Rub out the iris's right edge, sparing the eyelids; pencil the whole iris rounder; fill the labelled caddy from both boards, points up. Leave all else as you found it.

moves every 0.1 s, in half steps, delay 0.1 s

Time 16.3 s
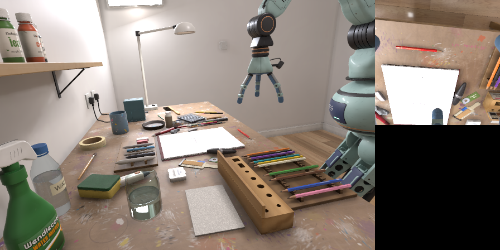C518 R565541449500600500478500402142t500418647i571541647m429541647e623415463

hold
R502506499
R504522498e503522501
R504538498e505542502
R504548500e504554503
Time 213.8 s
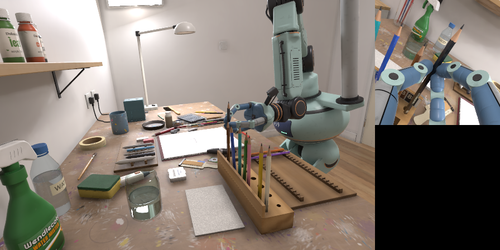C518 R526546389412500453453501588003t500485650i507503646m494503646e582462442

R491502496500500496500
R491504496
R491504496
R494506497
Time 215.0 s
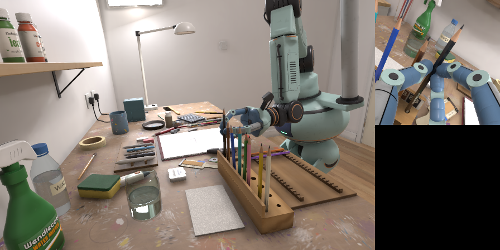C518 R523550388412502453453502588003t500485650i507503646m494503646e580465441

R500510500
R500510500
R500510500
R500510500
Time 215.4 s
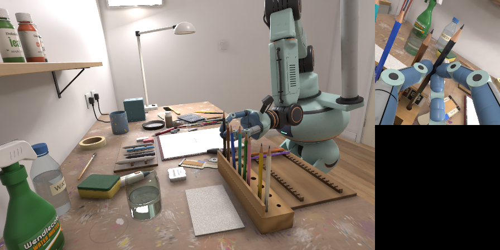C518 R523552388412502453453502588003t500485650i507503646m494503646e580467440

R500510500
R500510500
R500510500
R500510500
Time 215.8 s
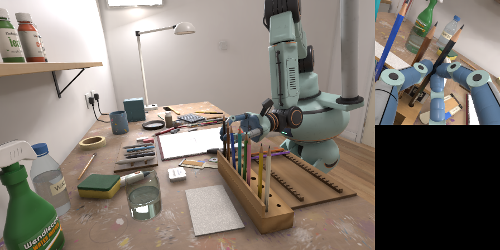C518 R523554388412502453453502588003t500485650i507503646m494503646e579469439

R500508500
hold
hold
Rt500503498i503502500m501498499
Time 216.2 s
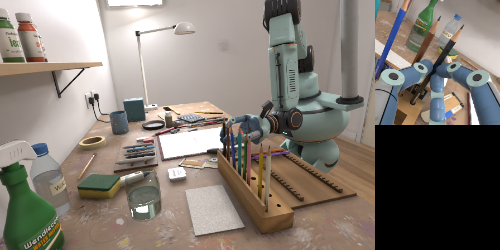C518 R523555388412502453453502588003t500485650i507503646m494503646e579471439

Rt500495499i504502500m496502500
Ri504502500
Rt500495499i504502500m496502500
Rt500494499m496502500
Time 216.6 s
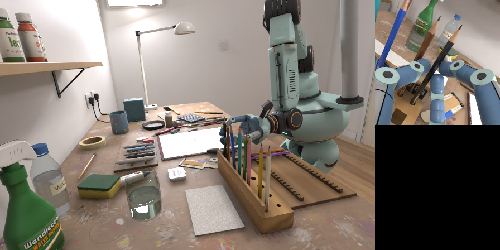C518 R523555388412502453453502588011t500481649i510505646m491505646e579470439

Rt500498499
Rt500501499i500500501m499501501
Rt500503499
hold
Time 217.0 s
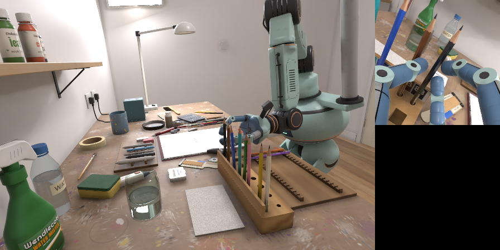C518 R523555388412502453453502588017t500478647i512507646m488507646e579470439

Rt500502499
hold
Rt500501500
R503500501
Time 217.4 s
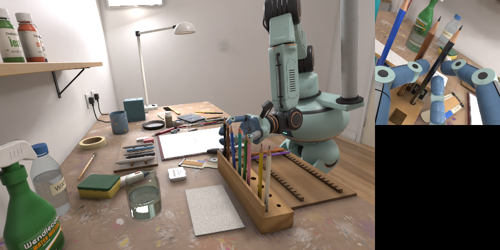C518 R523555388412502453453502588015t500481646i512506647m488507647e579470439

R512498505
R524498512501500497500
R541496521500496491500
R550496526499494480500
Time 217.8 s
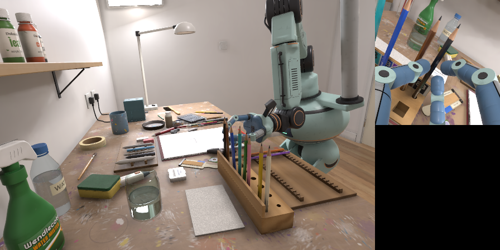C518 R526555390412503453453502588014t500481647i512506647m488507647e580469438

R540500520497490461500
R526504511495486444500
R523508508496484432500
R524510507499486426500
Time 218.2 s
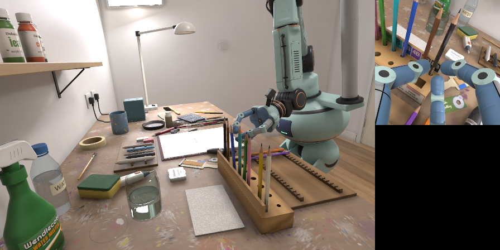C518 R535556393422530445449521583014t500481647i512506647m488507647e583456446

R528512506505488425500i500501500
R530512505510490425500
R528512506519494429500
R528512506529496435500
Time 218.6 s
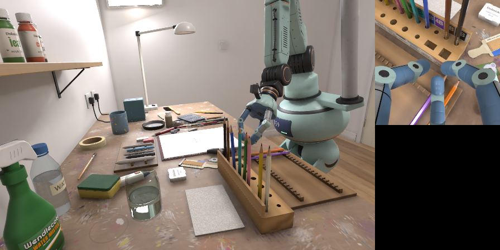C518 R542560394453567442461543581014t500481647i512507647m488507647e586441463

R530512505540496443500
R527512504548498450500
R526514502554500460500
R522514502557502472500
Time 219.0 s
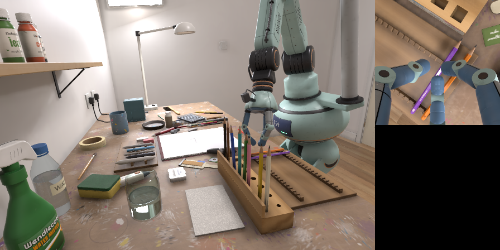C518 R550564397487594467476529593015t500481647i512507647m488507647e586439467

R519512501552502483500
R516510500546502489500
R509508500534502496500
R504506500522502499500
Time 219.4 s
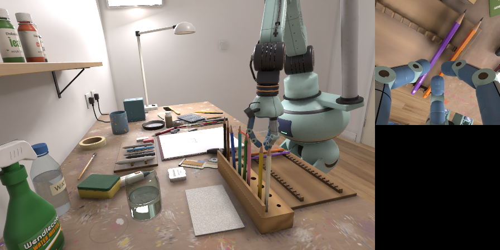C518 R554567398498600503479497598015t500481647i512507647m488507647e585447456

hold
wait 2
Ri498499500m501499500
hold
R502500499502500499500
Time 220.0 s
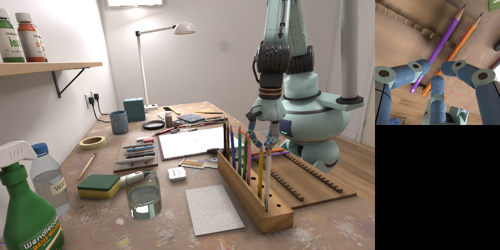C518 R554567399498600510480490597014t500481647i511507647m489506647e585450452

hold
hold
hold
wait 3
R500510500
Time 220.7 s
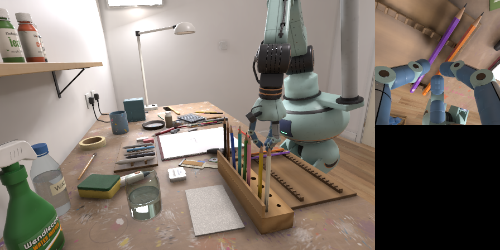C518 R554567398499599511480489597012t500481647i510506647m489506647e585450452

R500520500
R500530500
R500534500
R500526500
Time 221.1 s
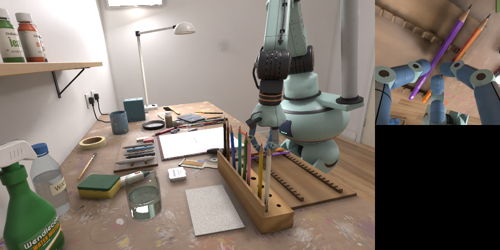C518 R554572399499599511480489597012t500481647i510506647m489506647e584452450

R500516500
R500508500
hold
R500500500
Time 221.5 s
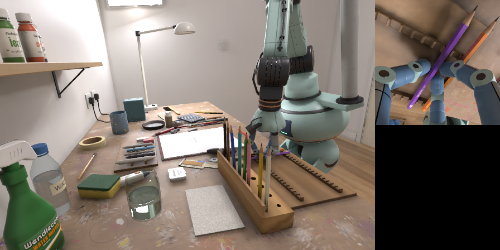C518 R554575398499599511480489597012t500481647i510506647m489506647e583454449

Rm501500500
Rt500505501i495497498m506497498
Rt500507500i495497499m505497499
Rt500509498m505497498
Rt500511496i496496498m505496498
Rt500511496i494494497m506495497
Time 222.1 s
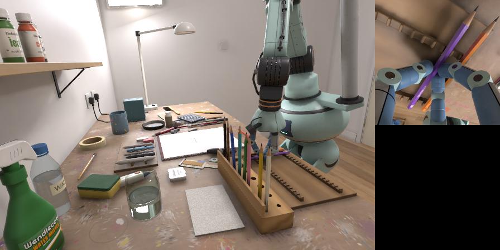C518 R554575398499599511480489597005t500486647i507505647m493505647e583454449

Rt500511495i494492495m506493496
Rt500511495i494491495m506491495
Ri495490495m506490495
Ri495490495m505490495
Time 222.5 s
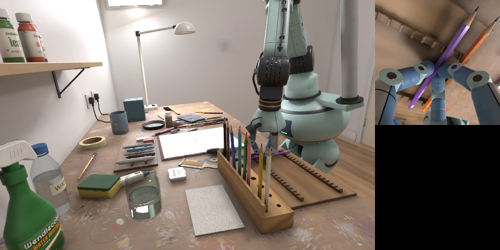C518 R554575398499599511480489597004t500487648i507505647m493505647e583454449

hold
hold
R500484500
R499466498494498501500
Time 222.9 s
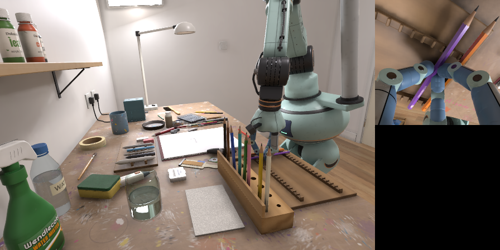C518 R554575399499599511480489597004t500486648i507504646m493504646e583454449

R494454492471498502500
R485450485450498504500
R480458484443500512500
R482470483447500519500
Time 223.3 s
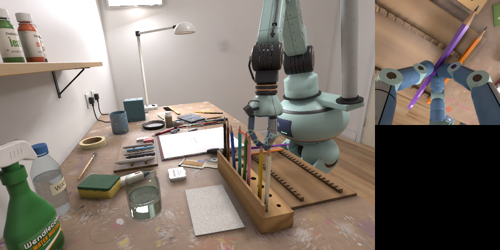C518 R552565395496599485478514597004t500486648i507504646m493504646e585445458

R484476479449500523500
R480476479450502538500
R473476478456504553500
R477474474466506564500
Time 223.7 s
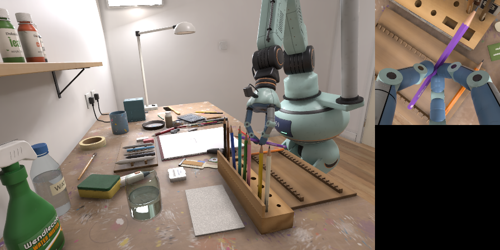C518 R547559390474583450472543586004t500486648i507504646m493504646e588438467

R473476476478510573500
R474478477490512578500
R476480476499516582500
R478482476507522580500
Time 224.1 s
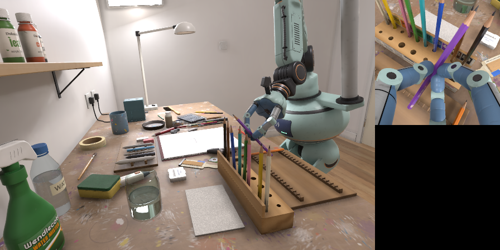C518 R540552384434549444455534583004t500486648i507504646m493504646e590442458

R480484475509526577500
R477492474509528568500
R472502474507526555500
R474512480504516534500
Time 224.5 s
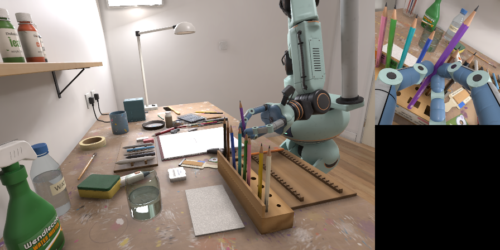C518 R534548379408510461461505592004t500486648i507504646m493504646e592459438

R477516487500506513500
R486512494
R495506498
hold
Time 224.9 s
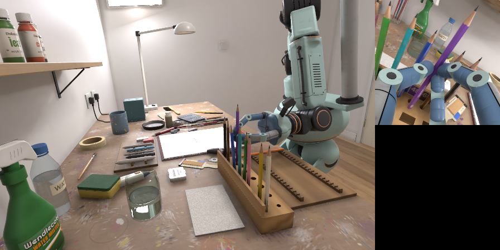C518 R529550377406501466466501594004t500486648i507504646m493504646e590470432

hold
R499500498
R494502497
R491502496
R490502494502500499500
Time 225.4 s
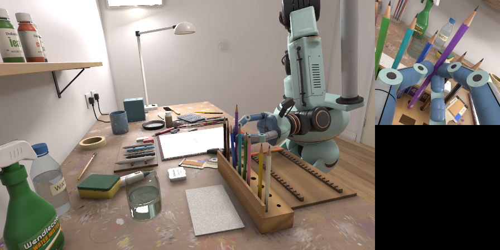C518 R528551377406500466466501594004t500486648i507504646m493504646e589470432

R488502495
R489502497
R492504498499502498500
R493506499
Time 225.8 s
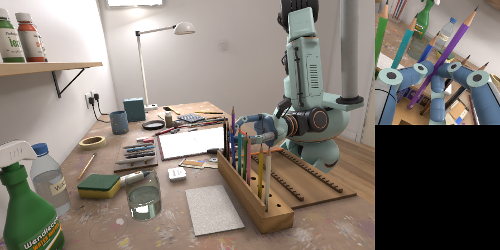C518 R526551376406501466466500594004t500486648i507504646m493504646e588471432

R495506498
R497504499
R498504501
R498506501
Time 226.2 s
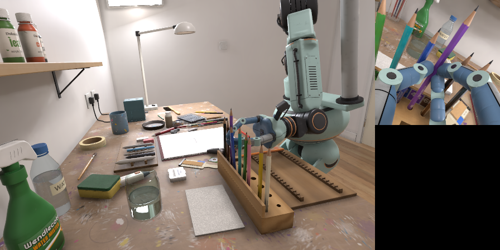C518 R525552376406502467467501594004t500486648i507504646m493504646e588472432

R500506500
R500508500
R500510500
R500510500
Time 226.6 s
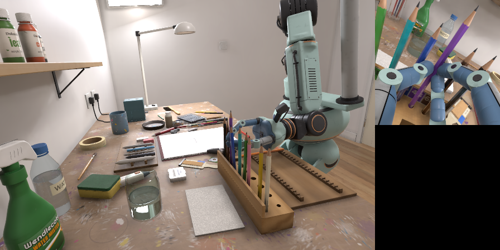C518 R525554376406501467467501594004t500486648i507504646m493504646e588473431

R500510500
R500510500
R500510500
R500510500
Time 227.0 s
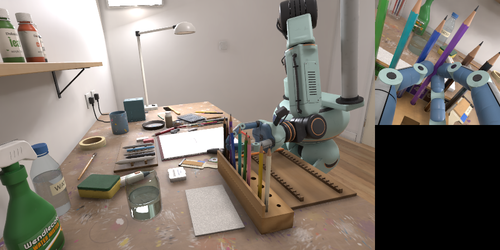C518 R525556376406501467467501594004t500486648i507504646m493504646e587475430

R500510500
R500512500
R500512500
R500510500
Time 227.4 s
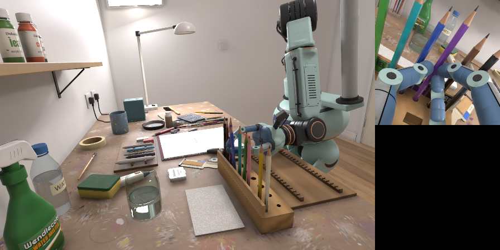C518 R525559376406502467467501594004t500486648i507504646m493504646e587477430

R500508500
hold
hold
hold
Rt500495499i504502500m496502500
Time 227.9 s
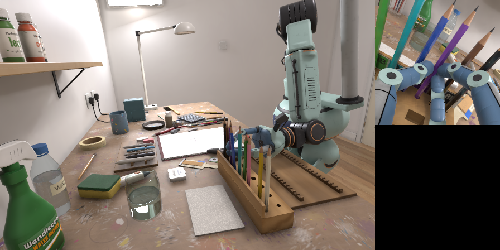C518 R525560376406501467467501594004t500486648i507504646m493504646e587479429

hold
Rt500495499
Rt500494499i504503500m496502500
Rt500497500i502501500
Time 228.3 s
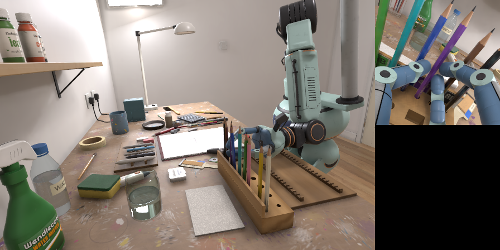C518 R525560376406502467467501594012t500481647i510506646m490506646e587479429

Rt500500501m499501500
Rt500502501
Rt500502500
hold
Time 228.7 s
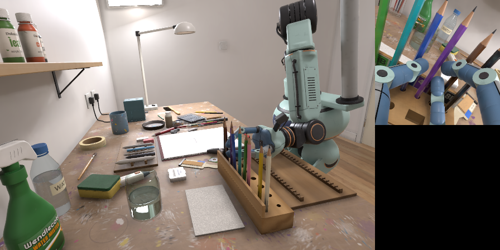C518 R525560376406502467467501594016t500479647i512507646m488507646e587479429

hold
R514498504
R528498510502498499500
R543496518500494491500
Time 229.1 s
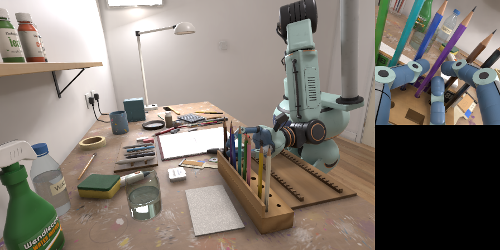C518 R526560376406502467467501594015t500480647i512507646m488507646e587478429

R549494524499490480500
R536496526496484463500
R523500526494480446500t500501500
R515504528491478432500
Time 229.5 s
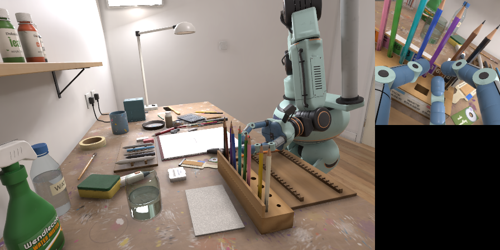C518 R536559380410516459459508591015t500480647i512507646m488507646e590467433

R516504530491480423500
R520504533496484420500
R522506533503488421500
R524506532511490426500
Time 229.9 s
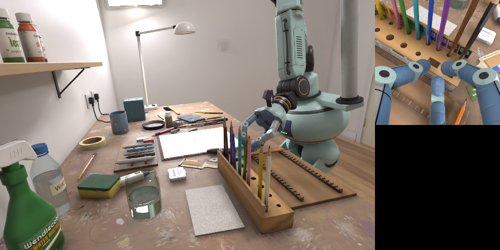C518 R540561386436555445459536584015t500481647i512507646m488507646e587447453

R522506529518492432500
R519506531532494440500
R519508535544496447500
R520508530552498457500
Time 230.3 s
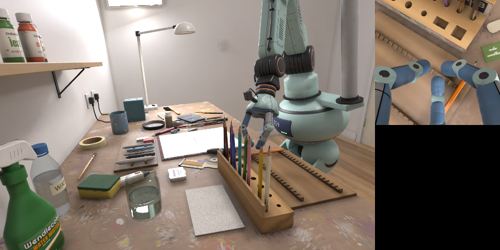C518 R547564394475585453474541588015t500481647i512507646m488507646e586440466

R517508527556498470500
R511508526556498482500
R510508519550500492500
R507506512539500497500
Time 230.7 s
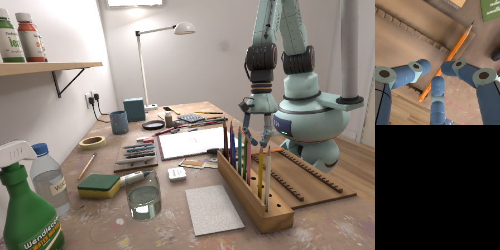C518 R552566402497599490480509597015t500481647i512507646m488507646e585443461

R504504507525500500500
R500502504512500501500
R501502502504500500500
R500500500
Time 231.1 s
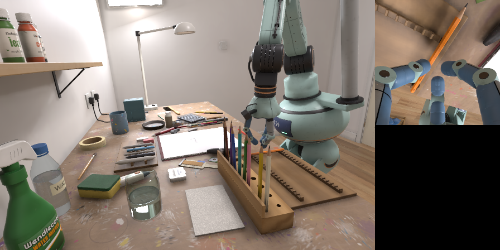C518 R553567404498599510480490598015t500481647i512507646m488507646e584447456

hold
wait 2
Ri498499501m502499501
hold
Rm501499500
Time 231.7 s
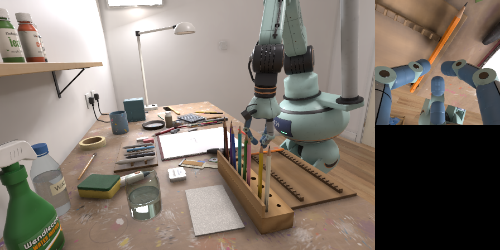C518 R553567404498599511480489597014t500481647i512507647m488507647e584448455

hold
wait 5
R500510500
R500522500
R500530500
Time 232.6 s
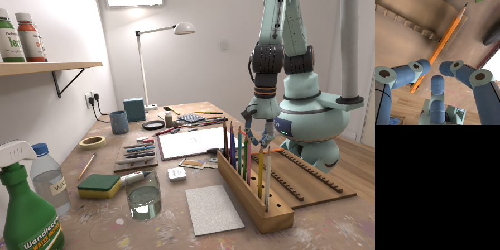C518 R553568404498599511480489597012t500481647i510506647m490506647e584448455

R500534500
R500528500
R498518501
hold
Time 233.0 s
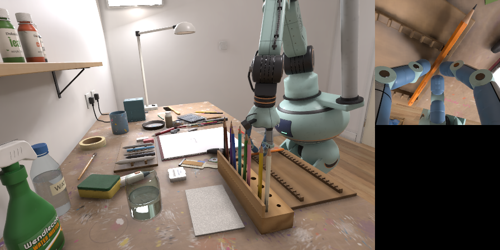C518 R552574404498599511480489597012t500481647i510506647m490506647e582451452

R500502500
hold
hold
Rt500508499i495497498m505497499
hold
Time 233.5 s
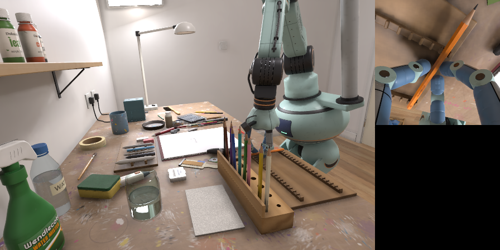C518 R552575404498599511480489597012t500481647i510506647m490506647e582452452

Rt500508499
Rt500508498i495496497m506496497
Rt500509498i494494497m506494497
Rt500509497i494493496m506493496
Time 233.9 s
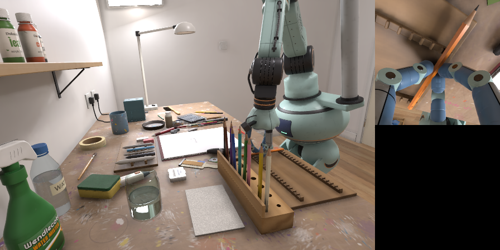C518 R552575404498599511480489597005t500486648i507505646m493505647e582452452

Rt500509497i494492495m506492495
Ri494491495m506491495
Ri494491495m506491495
hold
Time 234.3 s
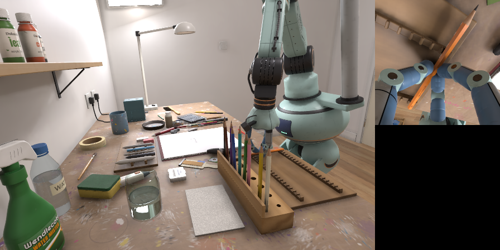C518 R552575404498599511480489597004t500486649i507504646m493504646e582452452

hold
R502492499
R501480497497500499500
R499462489488498499500
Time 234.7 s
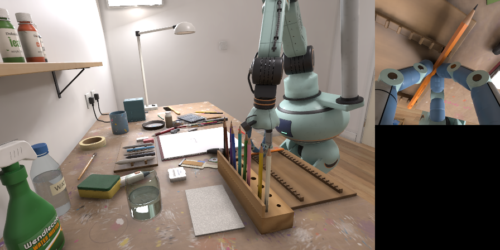C518 R552575404498599511480489597004t500485649i507503646m493504646e582451452

R496450480478496501500
R496458466461494503500
R492470452446492509500
R490476444443492517500
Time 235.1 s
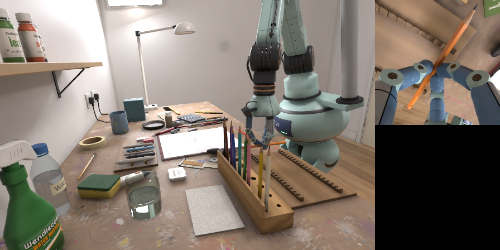C518 R552566399497600492477507597004t500485649i507503646m493503646e585445459

R491478441447492524500
R488476434448494539500
R486474426452496555500
R488470418461498566500
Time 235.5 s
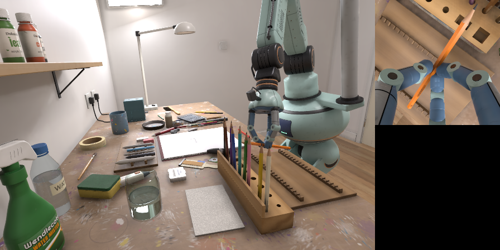C518 R549560385481587454467539586004t500485649i507503646m493503646e587440464

R485474420472504576500
R485478424485510578500
R486478428493516581500
R490480430499524580500
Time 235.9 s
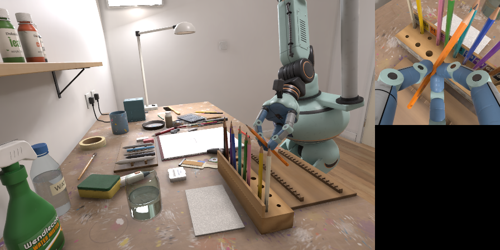C518 R544553367443554439448533579004t500485649i507503646m493503646e591447451

R491484432503532578500
R488492439501536565500
R482500444497536554500
R478510464497526533500
